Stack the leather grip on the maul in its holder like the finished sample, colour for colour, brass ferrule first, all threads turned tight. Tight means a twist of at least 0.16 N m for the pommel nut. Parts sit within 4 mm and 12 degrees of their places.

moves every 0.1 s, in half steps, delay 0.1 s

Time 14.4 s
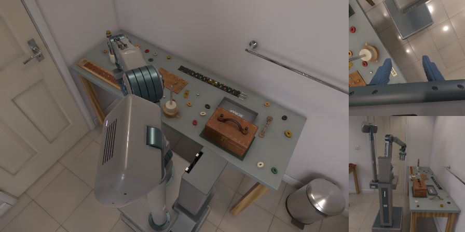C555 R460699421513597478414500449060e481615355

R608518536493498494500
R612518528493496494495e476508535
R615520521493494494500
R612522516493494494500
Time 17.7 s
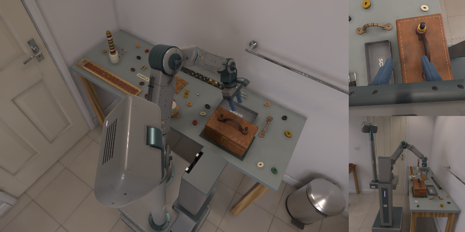C555 R589728423540587469440499420055e498635403

R614538493498486493500
R612540493498486493500e574550526
R610544492497486495500e575554522
R607548494499486496500
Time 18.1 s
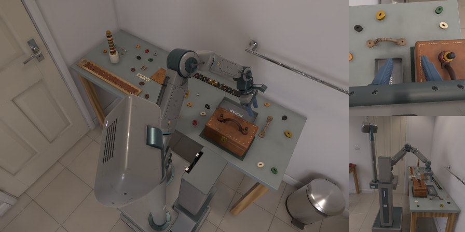C555 R613736420545584471448499415055e513644409

R605554495499488496500
R603556495500488494500
R601562496498488493500
R599566496500488494500
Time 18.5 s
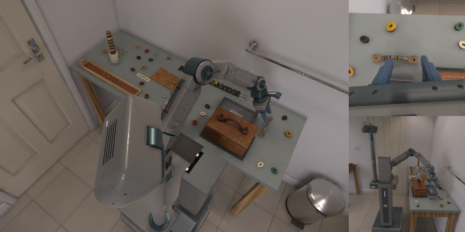C555 R635746418550583474455499411055e530656411

R596568497499488496500
R596566497499488496500
R592564498499488496500
R583560498499488496500
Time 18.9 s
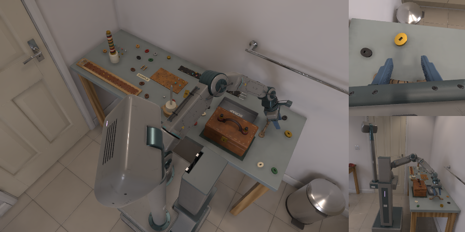C555 R655760417555581477462499408055e547673409

R565544499499492496500
R543530503501494496500
R521514506
hold
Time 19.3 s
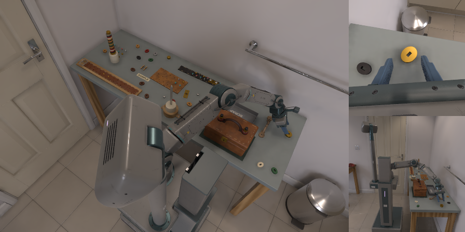C555 R669769416558579479467499406055e557687404

R499498502
hold
R501502498
R510514492
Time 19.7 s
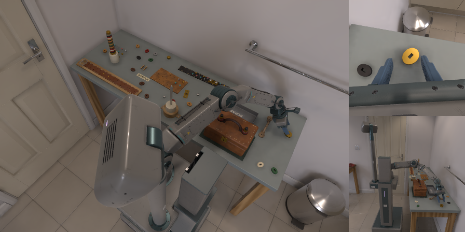C555 R669770416558579480468500405055e558688404

R521528483
R524536480
R521536483
R515528492
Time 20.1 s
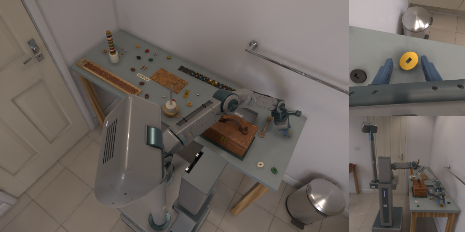C555 R673775413558579480468500405055e561693402

R507522496
R502516499
R502516499500500500479
R502516499498500501500
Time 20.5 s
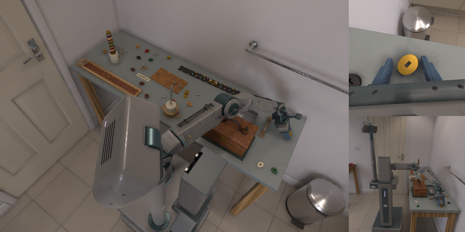C555 R674778412559579481468501405054e563696400

hold
hold
hold
R500514494498500501492
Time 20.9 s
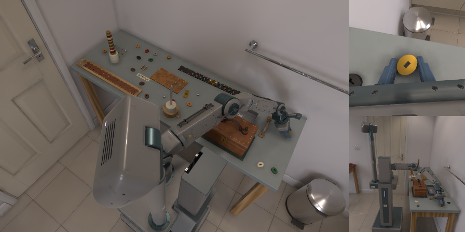C555 R675778412559578481468501405039e563696400

hold
R500514494497502503500
hold
hold
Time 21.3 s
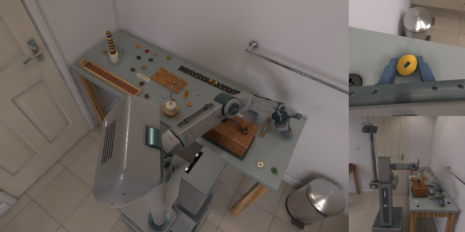C555 R675778412559578481468501405039e563696401

R493490496
R484464500
R462440508500498500490
R436434514500494500500e444406532
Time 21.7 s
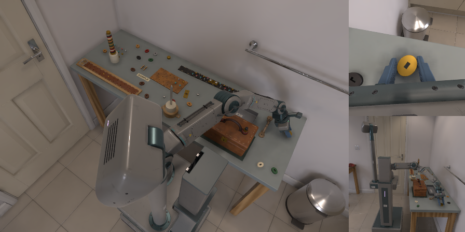C555 R673773412558579480468500405039e562693401

R414440520500492500500
R403448523500492500500
R396450524500492500500
R395452521499490502500
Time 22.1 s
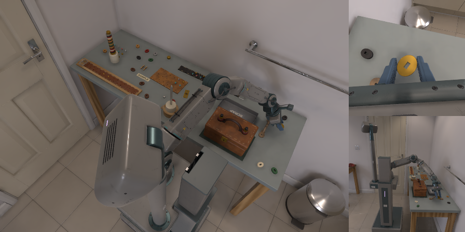C555 R655762417560579484474500404038e548673408

R397452522499490502500
R399454522500492500500
R399454520500492500500
R399454522500490500500
